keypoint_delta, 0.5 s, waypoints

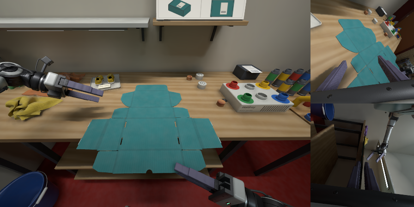R 77 409 124, -91 0 43, 0 -100 0, 12. L -260 304 385, 81 54 23, 58 -69 -44, 96. Base. Head 8 42. Camera 1211, 0 67 74, 100 0 0

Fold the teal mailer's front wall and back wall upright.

R500518502500476501500501497
